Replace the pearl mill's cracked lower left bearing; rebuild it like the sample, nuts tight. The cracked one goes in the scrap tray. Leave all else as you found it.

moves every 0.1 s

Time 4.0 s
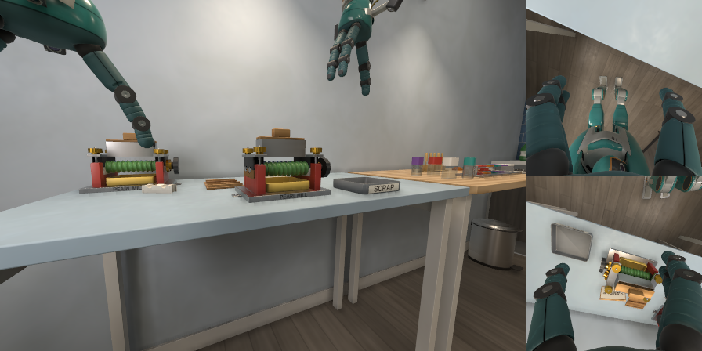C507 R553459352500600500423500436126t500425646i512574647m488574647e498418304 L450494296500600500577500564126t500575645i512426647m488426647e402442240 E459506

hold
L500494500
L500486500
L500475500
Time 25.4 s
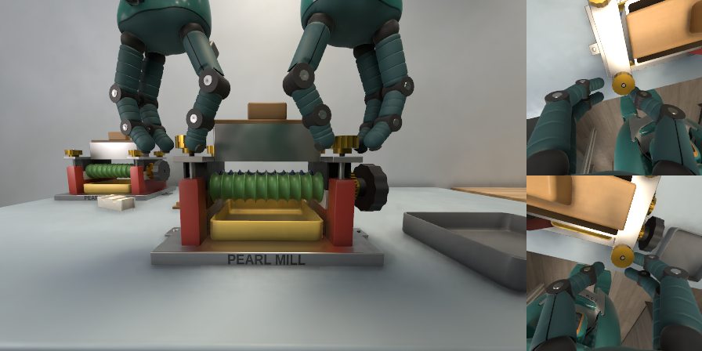C506 R521494294501600500596499529032t500477645i512531648m488522646e594451296 L479495296500600500594500466034t500529646i512478646m488477647e405445294 E501506

R495501528i500490498 L507501524t500495499
R507500520t500499500i500493499m500498500 L513501509t500493499
R518500507i500498500m500494499 L518500492t500494499
R517500489i500501500m500497500 L511499479t500499500
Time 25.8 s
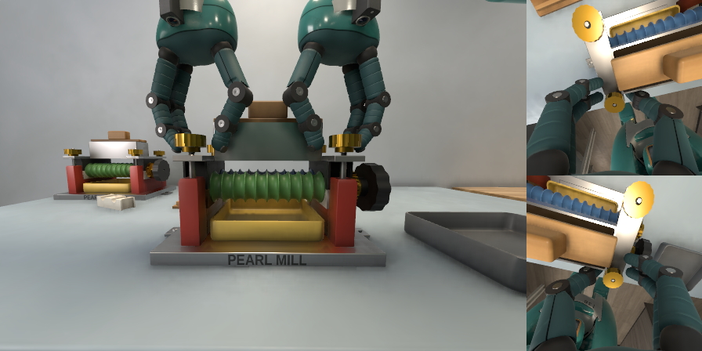C506 R524494302500600500596500529030t500476645i512521646m488524647e597452294 L485495300500600500594500466030t500523645i512477647m488476647e411445297 E501506

R511500479m500499500 L499499472m500501500e495492495
R514500475i500501500 L495500467m500507499
R512500476t500507499e512493491 L493500473t500501500i500504499m500506499
R493500480t500508498 L484500495i500508498m500502500
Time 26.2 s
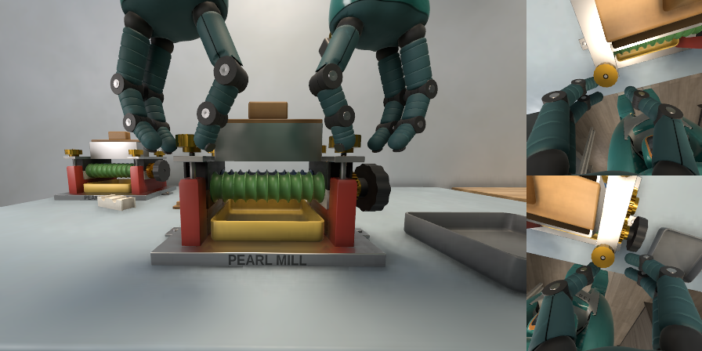C506 R528494293500600500596500529032t500473646i512523646m488523647e601451291 L483495289500600501594500466032t500524645i512473648m488477647e409442295 E501506

R477500490t500504499 L479500516
R478501509t500501500 L489501524i500501499
R488500523t500499500 L504500524
R491500529 L508500526i500499500
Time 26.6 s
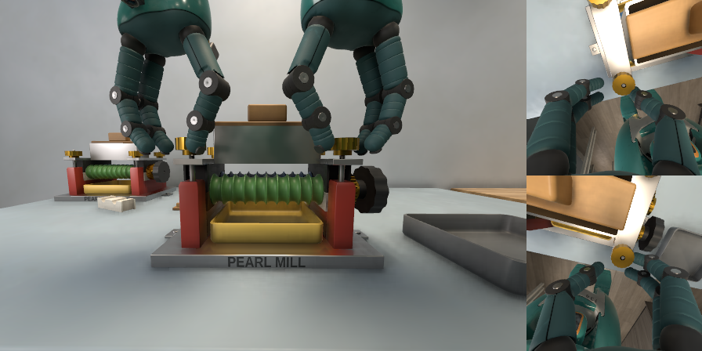C506 R521495294500600500596500529033t500477645i512531648m488523647e594451296 L479495296500600500594500466035t500529646i512478646m488477647e405445294 E501506

R495501528t500499500i500490498 L507501523t500494499
R507500520i500493499 L514501510t500493499
R518500507i500498500m500494499 L518500493t500494499
R517500489 L510499479t500499500
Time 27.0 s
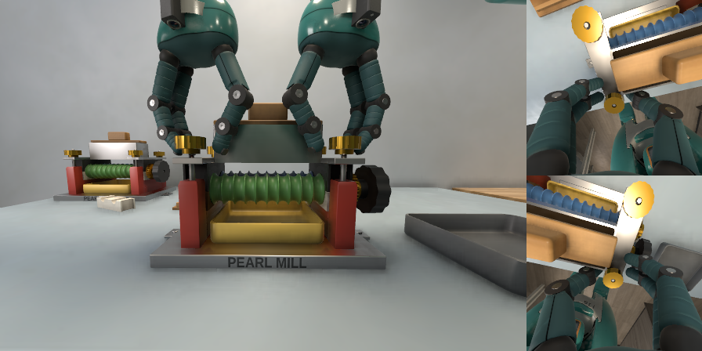C506 R524495302500600500596500529029t500476645i512522646m488524647e596453294 L485496300500600500594500466029t500523645i512477646m488477647e411445297 E501506

R511499479m500499500 L499499471
R514500475i500501500 L496500467e495491494
R512500476t500507499e512495491 L493499473t500501500m500505499e492493493
R494500479t500508499 L483499494i500508499m500501499e480502490
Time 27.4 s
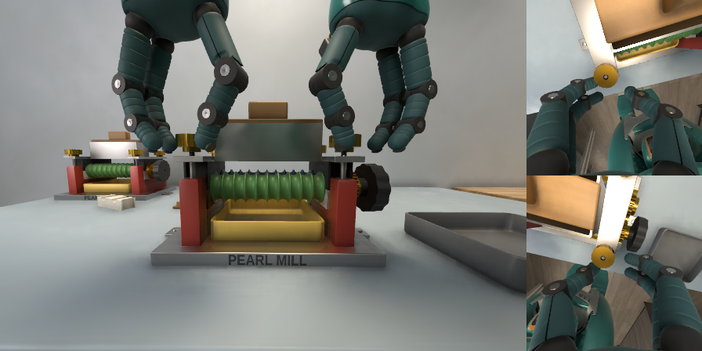C506 R528494293500600500596500529032t500473646i512522646m488522647e601451291 L483495289500600501594500466032t500523646i512473647m488477647e409442295 E501506

R476499490t500504500 L479499515i500506499e479505490
R477500509t500501500 L490501524i500502500
R488500523t500499500 L504501525
R492501530i500493499 L508500526
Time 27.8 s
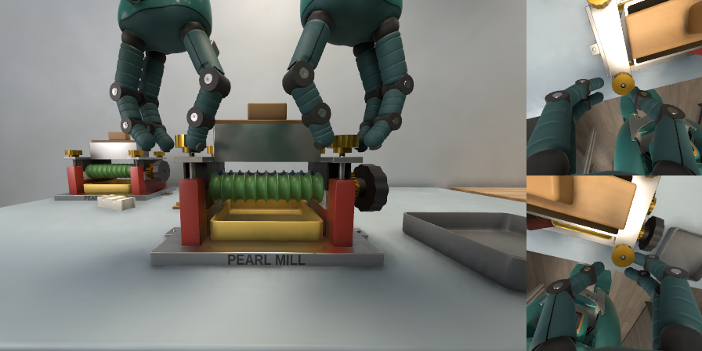C506 R521494294500600500596500529033t500477645i512531648m488522647e594450296 L479495296500600500594500466035t500529646i512478646m488477646e405445294 E501506

R496502528i500490498 L506501523
R507501520i500493499 L513501509t500493499
R517500506i500498500 L519500493t500494499
R516499489 L511499479t500498499
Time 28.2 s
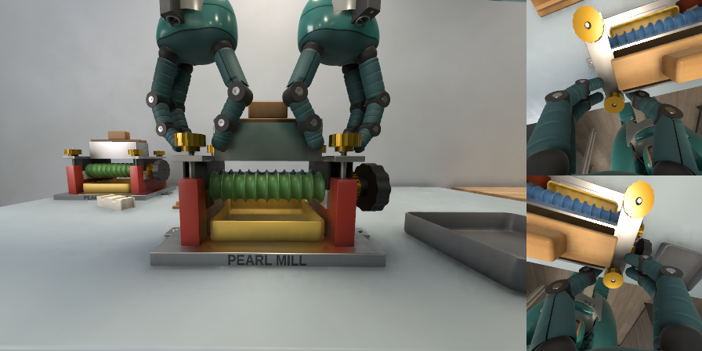C506 R524494302500600500596500529029t500476645i512522646m488524647e596452294 L485495300500600500594500466029t500523646i512477647m488477646e412445297 E501506

R512500479i500501500 L499500471t500501500
R515500475i500501500 L495500468m500506499e494492494
R512500478t500507499 L493500474m500505500
R492500481t500507499e490492503 L484500496i500508498m500502500
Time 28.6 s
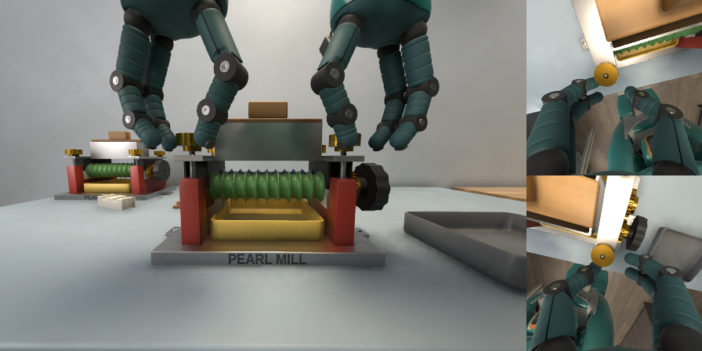C506 R528494293500600500596500529031t500474646i512523646m488523647e601451292 L483494289500600501594501466031t500524645i512474647m488477646e409442295 E501506

R476500490t500502500 L479500516i500504499
R477500508 L489501524i500501500m500499500
R488501523t500499500 L504501524
R492501530i500493499 L508500526
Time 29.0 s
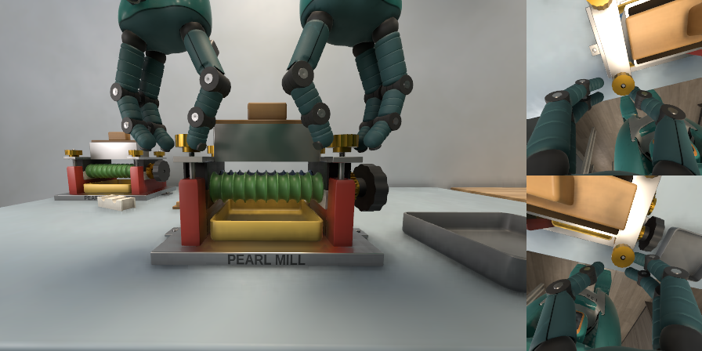C506 R521494294500600500596500529034t500477646i512532648m488523647e594450295 L479494297500600500594500466035t500529646i512477646m488477646e405445294 E501506

R496501527i500489498 L506501522t500494499
R507500518 L513501508t500493498
R518500505i500499500m500494499 L519500492
R517500490m500498499 L511499479t500499500
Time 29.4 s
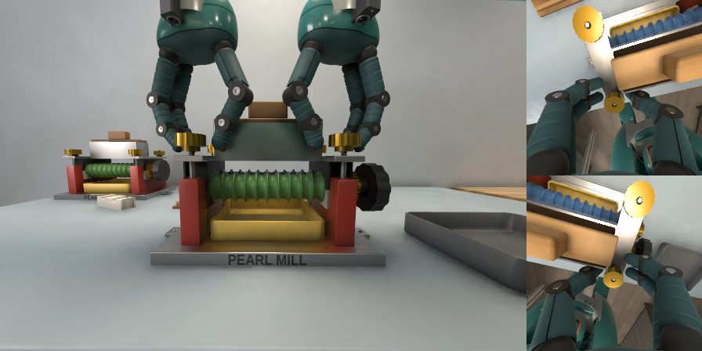C506 R524494302500600500596500529029t500476646i512522646m488523647e596452294 L485495300500600500594500466029t500523645i512477647m488476647e412445297 E501506

R512500480 L499500471t500501501m500501500
R514500476 L495500468m500507499e496491494
R512501477t500507499 L493500474t500501500
R493500481t500507498 L484500496i500508498m500502500
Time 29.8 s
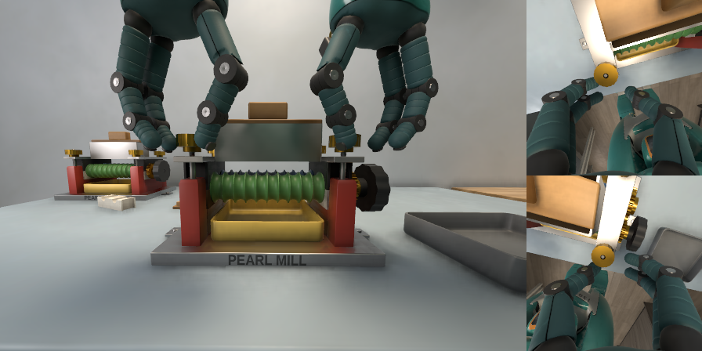C506 R528494293500600500596500529031t500474646i512522647m488522646e601451291 L483495289500600501594501466032t500524646i512474647m488477647e409443295 E501506

R476500490t500503499 L479500516
R477500508t500500499e479497510 L489500524i500501500
R489500518t500499500e491498504 L504500520m500499500
R497500515e496501502 L508500512
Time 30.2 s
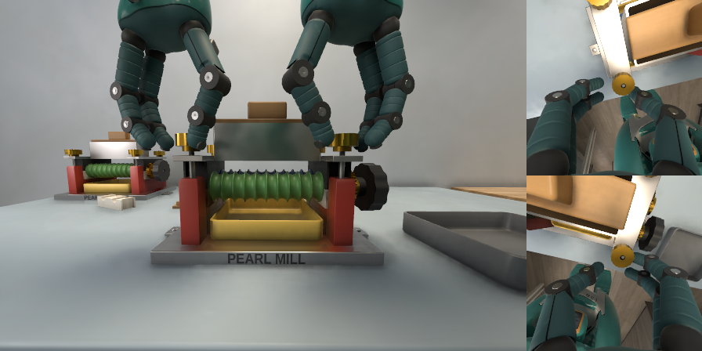C506 R521494294500600500596500529033t500477645i512531648m488523646e594449295 L479494296500600500594500466034t500529646i512477647m488478647e405445294 E501506

Rt500499501i500490498 L502501506t500494499
Ri500490498 Lt500494499
Ri500490497 Lt500493499
Ri500489497 Lt500492499
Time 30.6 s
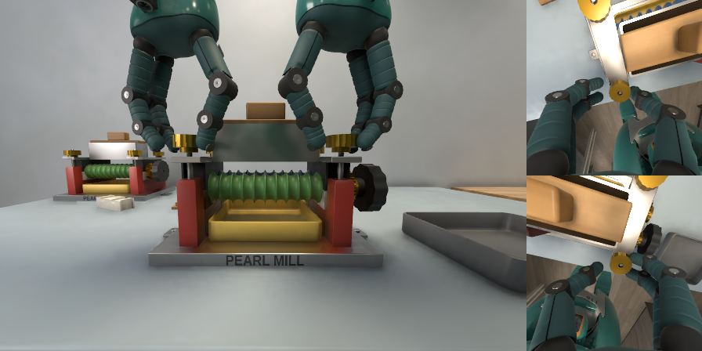C506 R521494295500600500596500529033t500476646i512528648m488523646e594450295 L480495297500600500594500466035t500528646i512477647m488477647e406445294 E501506

R501500502i500488497 L501501499t500491498
R504500505t500501500i500491498 L506501498t500493498i500501500m500501500
R504499505t500506500i500498499m500496500 L507500498t500498499i500505500m500505500
Ri500502500 L504499498t500501500
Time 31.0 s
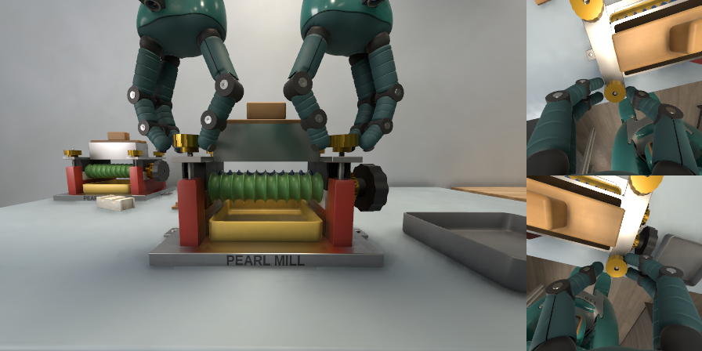C506 R522494297500600500596500529028t500477646i512522646m488522646e595451295 L482495297500600500594500466028t500523645i512478647m488478647e408445295 E501506

Li500505500m500505500
R500499500t500501499i500500501m500501500 L501499500t500493499i500504499m500504499
Rt500511495i500491498m500492497 L501499500t500479493i500513495m500513495
R501499500t500516493i500486496m500488496 Lt500467484i500523489m500523489
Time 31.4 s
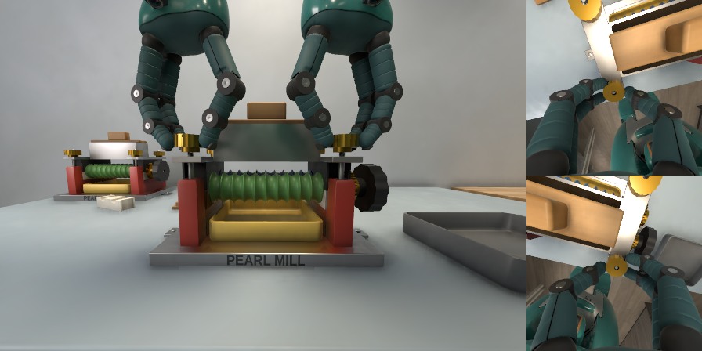C506 R522494297500600500596500529023t500481645i512523646m488521646e595451295 L483494297500600500594500466021t500520645i512482646m488482646e409444295 E501506

R501498500 L500497500t500469483i500525488m500524488
R501496500t500517493i500488496m500487496 L500496500t500475488i500522491m500522491
R500496500t500520491i500486495m500486495 L500496500t500478490i500520492m500519493
Rt500521491i500485495m500485495
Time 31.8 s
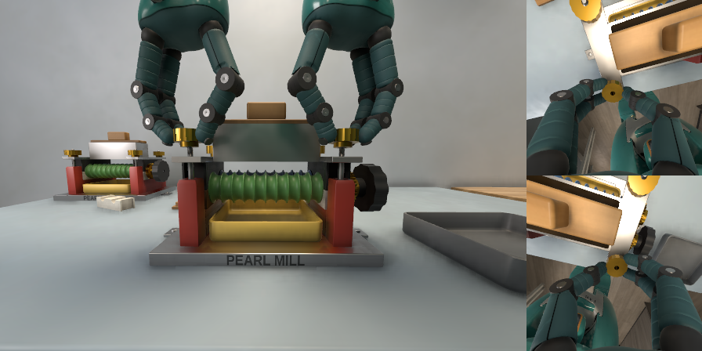C506 R522493297500600500596500529020t500483644i512521646m488518646e595450294 L483493296500600500594500466018t500518644i512483646m488483646e409444295 E501506

Rt500523489i500483494m500483494
Rt500522489
Rt500521490i500484494m500484494 Lt500479491i500519493m500518493
R501494501t500520491i500484495m500485494 L500494500
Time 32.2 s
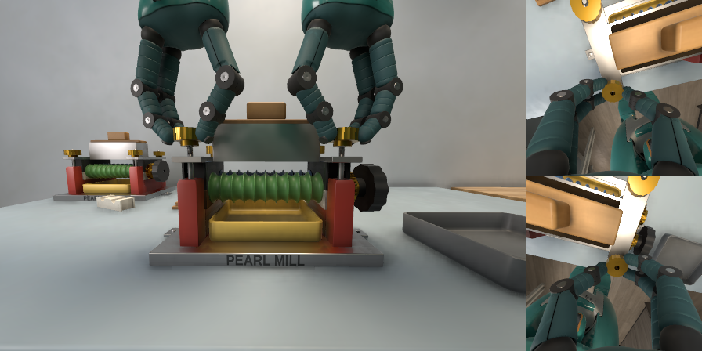C506 R522492297500600500596500529019t500483644i512521646m488518646e595450294 L483493296500600500594500466018t500518644i512483646m488483646e409444295 E501506

R501485501 L500484500t500480491
R507483504 L492484501
R516490510t500522489i500482493m500482493 L481493504t500481492i500517493m500517494
R527501517 L468506507m500516494
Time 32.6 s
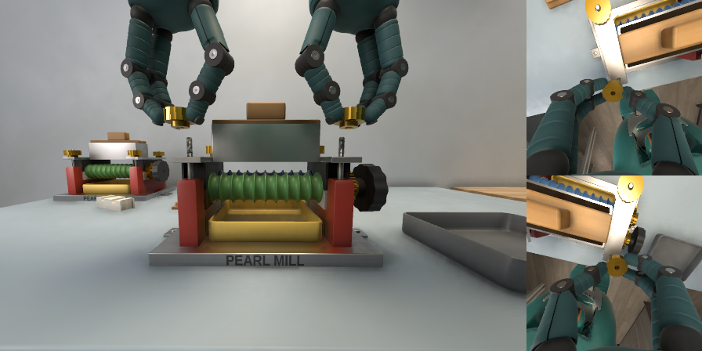C506 R526487299500600500596500529019t500484644i512521646m488518646e597448293 L479488297500600500594500466018t500518644i512483646m488483646e406442293 E501506

R535512523 L459518509e462512479
R539520526e533514482 L454525510t500482493i500516494e459514474
R540522526 L453526510m500515494e462515472
R541521527 L453526510e464513469
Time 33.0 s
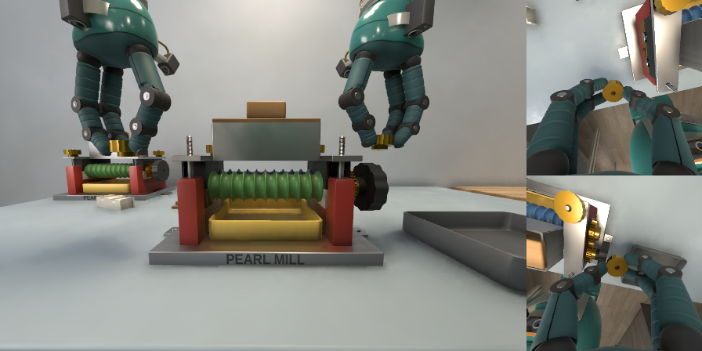C506 R542494309500600500596500529019t500484644i512521646m488518646e610453286 L460497301500600500594500466019t500519644i512483646m488483646e389448283 E501506

R541522527 L453527510t500483493i500515494m500514495
R540522526 L461531508
R539523525501500500500 L474537505i500514494
R532528521 L486537503m500513495
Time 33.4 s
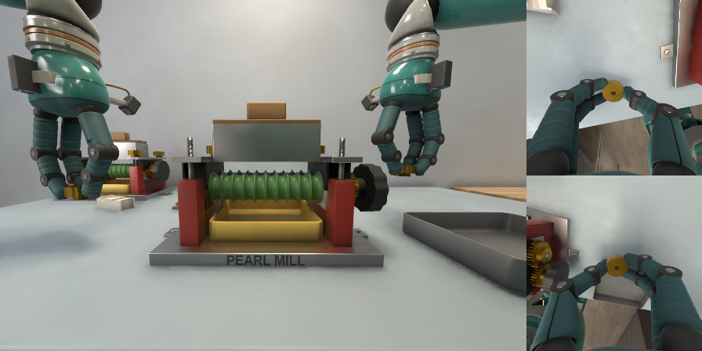C506 R559504320500600500596500529019t500484644i512521646m488518646e620459278 L444511305500600500594500466019t500519645i512483646m488483646e378454271 E501506

R521534514 L495531502
R510534507 L499523500
R503529502 L500517500
R500521499 L500510500
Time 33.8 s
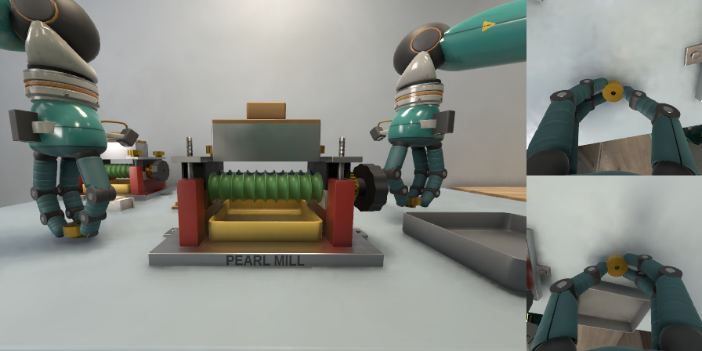C506 R565518324500600500596500529019t500484644i512521646m488518646e622465276 L443522305500600500594500466019t500519645i512483646m488483646e377458271 E501506

R500515499
R499509500
R499505500
Lt500482493i500515495m500514495
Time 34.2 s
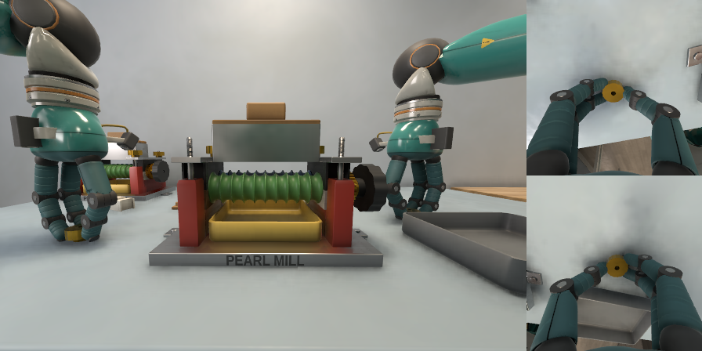C506 R565522324500600501596500529019t500484644i512521646m488518646e622466276 L443523305500600500594500466019t500519645i512483646m488483646e377458272 E501506

Rt500523489i500481493
Rt500522489i500482493 Lt500483493i500514495
Rt500511495i500491497m500491497 L500502500t500492497i500507498m500507498
Rt500499500i500500501m500500501 Lt500501500i500500499m500499500
R500503500t500498500i500502500m500502500 L499503500t500502500i500498500m500498500
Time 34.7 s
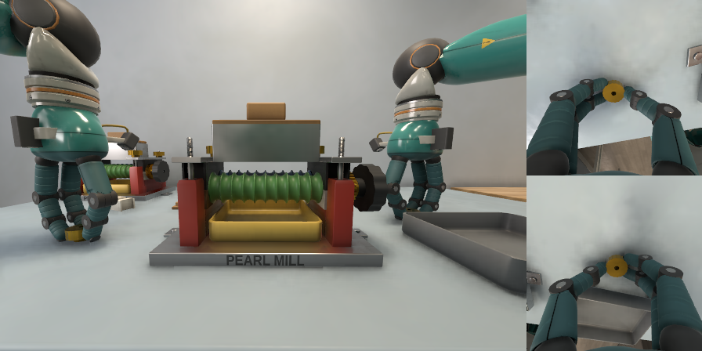C506 R565522324500600501596500529022t500482644i512521646m488519646e622466276 L443523305500600500594500466021t500520645i512483646m488482646e377458272 E501506

Rt500498500i500503500m500503500 Lt500502500i500497500m500497500
R500501500t500497500i500504500m500504500 L500501500t500503500i500496500m500496500
R500500501t500493500i500506500m500506500 L500500500t500506500i500492500m500492500
R500493501t500492501i500507501m500507501 L500494500t500508501i500491501m500491501
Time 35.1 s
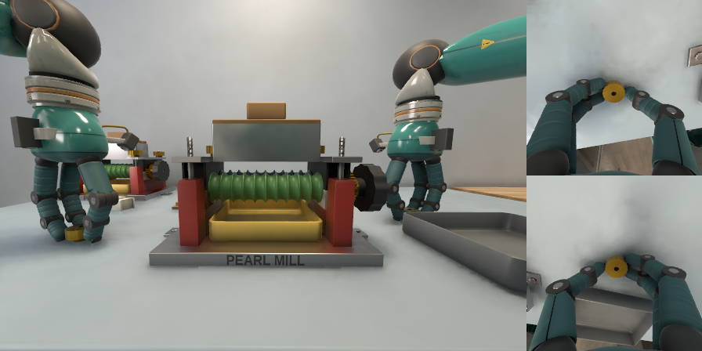C506 R565522324500600500596500529030t500477645i512525646m488523646e622467276 L443523305500600500594500466030t500524645i512478646m488478646e377458272 E501506

R499482500t500494501i500507501m500507501 L500484500t500508501i500491501m500491501
R498470499500509500500i500501501m500503501e497484501 L502471501t500502501i500497501m500496501
R495462500499523500500i500498500 L504462501m500500501
R489460500499532500500i500497500m500499500 L510459503t500498500m500501500e510485508
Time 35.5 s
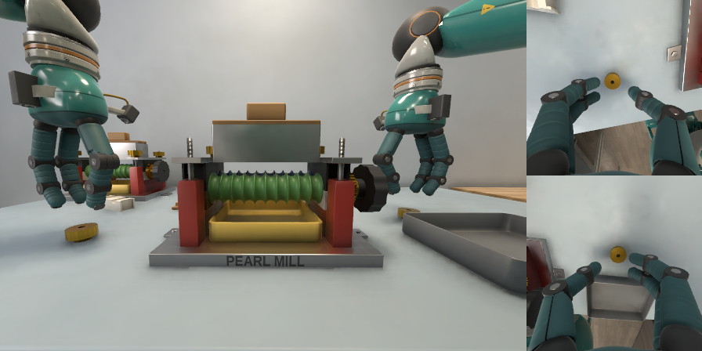C506 R564509324500600500600500507038t500473645i512528646m488528647e621461277 L444510306500600500594500466039t500528646i512472647m488472647e377455271 E501506

R481462500499536500500 L516460506i500501500e515487515
R473469499500535500500 L524465510e520489522
R465474498500536499500 L531469513500501500500e527490528
R458479498499536499500 L536473515e533490531
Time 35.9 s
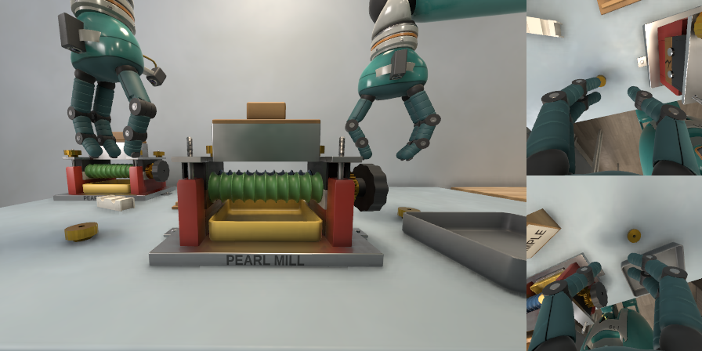C506 R551496324500600500590500456037t500473645i512527646m488527647e614455283 L455495310500600500594500465038t500528646i512473647m488473647e386450280 E501506

R453482498499536500500 L540476517499501500500i500501500m500501500e537490531
R452483498500536500500 L543477518
R453484498500536500500 L543478517500501500500
R460486498500530500500 L540482516
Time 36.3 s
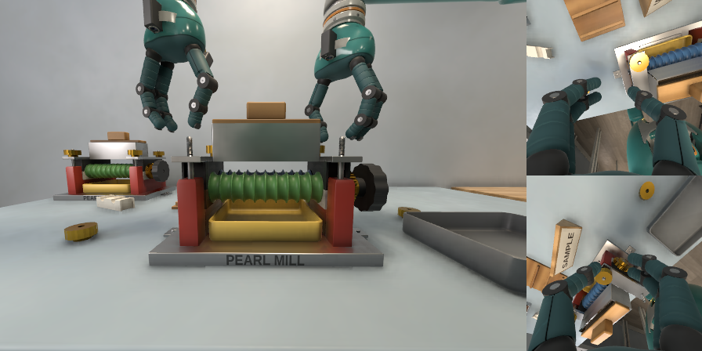C506 R531488323500600500556500417037t500473645i512527646m488527647e599450293 L473485318500600499593500464037t500528646i512474647m488474647e403445293 E501506

R470490498500523500500 L537487515501501500500
R481494499500515500500 L526498511
R490496500501508501500 L514509506
R495498500 L506513503
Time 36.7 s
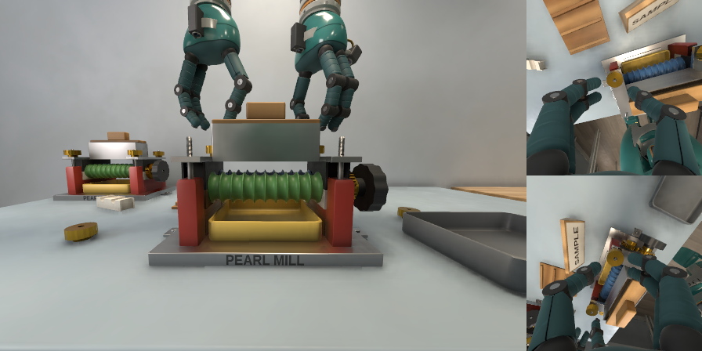C506 R523486323499600501539501408037t500473645i512527646m488527647e591447296 L483485322499600500593500464037t500528646i512474647m488474647e415444298 E501506

R498499500500501500500 L502509501
R500500500 L501504500500500500500
hold
L500501500
hold
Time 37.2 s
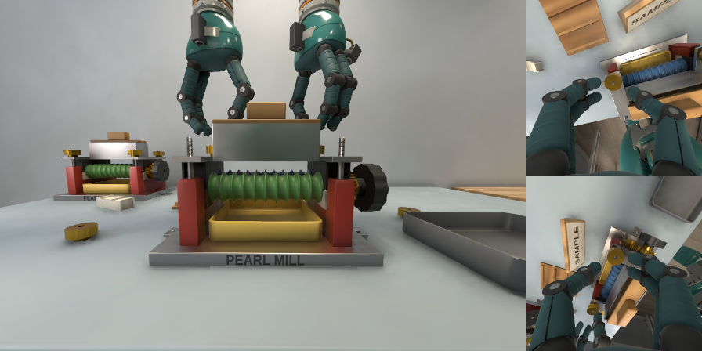C506 R523486323500600501539501408037t500473645i512527646m488527647e590447296 L483487322499600500593500464037t500528646i512474647m488474647e415446299 E501506

hold
R500502500 L500501500
R500511500 L500509500
R501519500 L500517500
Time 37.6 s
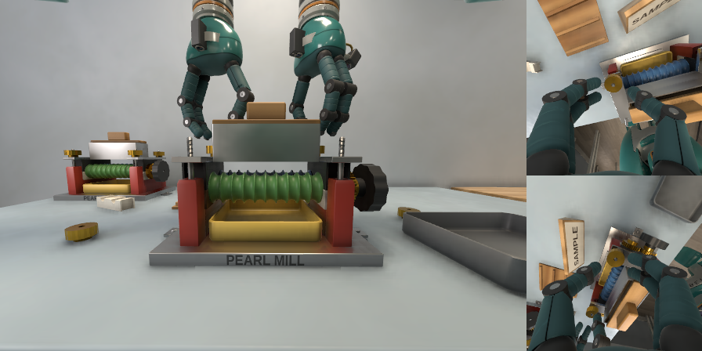C506 R523489323500600501539501408037t500473645i512527646m488527647e591448296 L483490322500600500593500464037t500528646i512474647m488474647e415446299 E501506

R501520500 L500519500
R500516500 L500515500i500501500
R500510500t500506499i500496499m500496499 L500509500t500495499i500504499m500504499
R500505500t500503500i500497500m500497500 L500505500t500497500i500504500m500503500
